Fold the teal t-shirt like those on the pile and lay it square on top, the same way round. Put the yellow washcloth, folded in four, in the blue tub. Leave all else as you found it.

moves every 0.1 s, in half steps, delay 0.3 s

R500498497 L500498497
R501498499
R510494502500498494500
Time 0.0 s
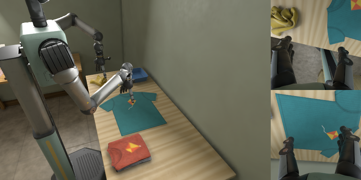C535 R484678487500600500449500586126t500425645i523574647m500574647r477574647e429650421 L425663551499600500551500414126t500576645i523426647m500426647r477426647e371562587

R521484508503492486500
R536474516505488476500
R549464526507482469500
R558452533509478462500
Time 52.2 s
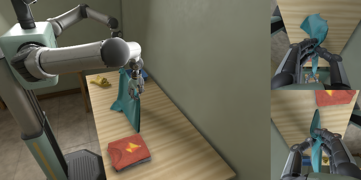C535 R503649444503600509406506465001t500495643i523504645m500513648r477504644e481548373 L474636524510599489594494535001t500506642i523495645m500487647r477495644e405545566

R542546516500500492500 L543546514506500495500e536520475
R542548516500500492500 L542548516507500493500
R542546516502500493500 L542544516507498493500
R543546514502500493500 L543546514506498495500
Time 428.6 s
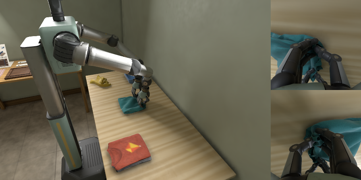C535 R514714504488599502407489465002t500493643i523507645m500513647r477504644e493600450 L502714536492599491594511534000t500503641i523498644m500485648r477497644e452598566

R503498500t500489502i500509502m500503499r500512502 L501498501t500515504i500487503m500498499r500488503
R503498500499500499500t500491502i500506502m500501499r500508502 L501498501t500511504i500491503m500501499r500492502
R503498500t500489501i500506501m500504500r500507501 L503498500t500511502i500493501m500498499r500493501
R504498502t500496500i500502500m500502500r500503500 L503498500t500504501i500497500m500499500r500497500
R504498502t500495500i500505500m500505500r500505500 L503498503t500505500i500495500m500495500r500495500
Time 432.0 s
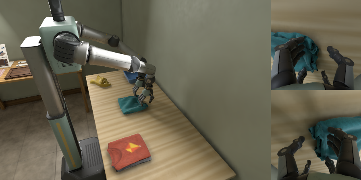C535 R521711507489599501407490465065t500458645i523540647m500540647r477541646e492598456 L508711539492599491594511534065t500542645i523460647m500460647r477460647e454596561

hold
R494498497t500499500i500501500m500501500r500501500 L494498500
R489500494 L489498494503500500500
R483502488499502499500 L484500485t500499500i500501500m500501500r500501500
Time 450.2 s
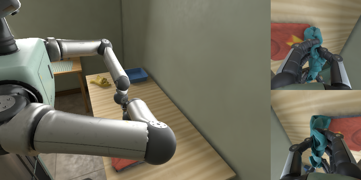C535 R512680384537591520414541471004t500493643i523507645m500515647r477505644e509580308 L500680416541591508585459534004t500509644i523501643m500487647r477493645e451580473

R467520487506500483500i500496499r500497499 L467518487505498485500
R471516489505500485500 L469516487505500485500
R475514491503500489500 L475514491505500487500
R480510494503500492500t500512494i500496498 L482510492503498492500
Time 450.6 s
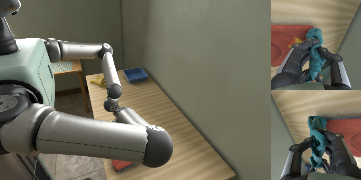C535 R505685382548584524419553475004t500493643i523507645m500515648r477505644e508585309 L493685414552585513578447533004t500509644i523501643m500487647r477493645e451586470

L490504495
R496500498
hold
R497498500i500496499
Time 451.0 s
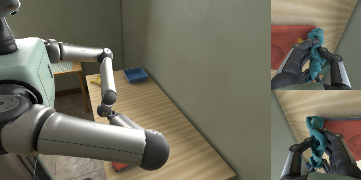C535 R501687381553581526423559476004t500493643i523506644m500515648r477504644e507589310 L490687412557581515575442532004t500509644i523501643m500487647r477493645e451591468

hold
hold
hold
hold
L500498500
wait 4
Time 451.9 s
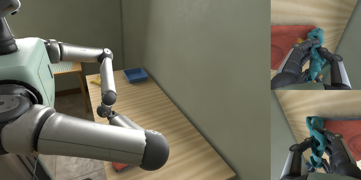C535 R501687381553581526423559476004t500493643i523506645m500515648r477504644e507589310 L490687412557581515575442532004t500509644i523501643m500487647r477493645e451590468

R490500498500502497500 L490502498502500496500
R483504497503502494500 L480504496502500493500
R473508495505502490500 L472508493503500492500
R469510493505500487500 L468510494503500489500
R466514493505500487500 L466512493505500487500
R469514493505502487500 L468514492505498487500
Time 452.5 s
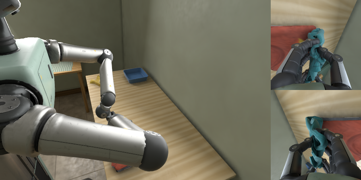C535 R500688380556579526424561477004t500493643i523506645m500515648r477504644e506593311 L488688412559579516573439531004t500509644i523501643m500487647r477493645e451594467

R471518492503502489500 L471516492505498487500
R472518493503502489500 L472518493503500489500
R475520493505500490500 L473520492503500489500
R476522492503500492500 L475520491505498490500
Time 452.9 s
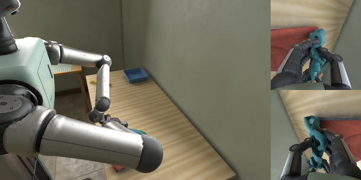C535 R493692379562573528430568480004t500493643i523506645m500515648r477504644e503600313 L482691411566573518567432530004t500509644i523501643m500487647r477493645e447604466

R479522492503500492500 L475524491503498492500
R476526489503502492500 L476526492503500492500
R479526492503502492500 L478526491503500492500e504524469
R479526492502500493500 L481526491502500493500
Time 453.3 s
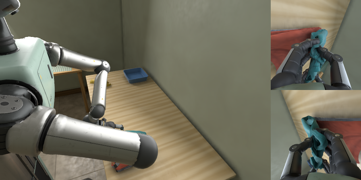C535 R488696377567568530434573482004t500493643i523506645m500515648r477504644e501604320 L476696409571568521562427528004t500509644i523501643m500487647r477494645e445610462

R482524492502500496500m500487495 L482524492503500494500
R485522495502500496500 L485522495502500496500
R489516497 L487518495500498497500
R492512497500500497500 L492510497500500497500
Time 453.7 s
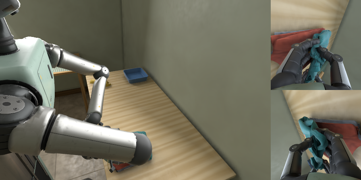C535 R484702376571563531439577484004t500493643i523506645m500515648r477504644e497609325 L473702407575563522558423527004t500509644i523501643m500487647r477494645e446615455

L493506498501500499500
hold
hold
hold
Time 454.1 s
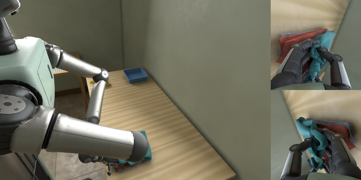C535 R482706375573561531440579484004t500493643i523506645m500514648r477504644e495611327 L471706407576561522556421526004t500509644i523501643m500487647r477494645e446617453

hold
R497494503497500506500 L499492501497500506500
R497488506495500513500 L498486507495500513500
R497480508494498520500 L498478510494502520500
R497474511491498525500 L500472511491502525500
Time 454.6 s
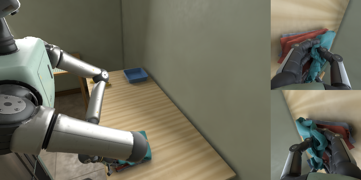C535 R482705375572562531440578484004t500493643i523506645m500514648r477504644e496611326 L470706407575562523556422526004t500509644i523501643m500487647r477494645e446616453

R497470511490498528500 L501470510489502529500
R501470507490498528500e507496439 L503470506489502529500
R503468506490496528500 L504468504490502528500
R504470504490498528500 L504470504490502528500
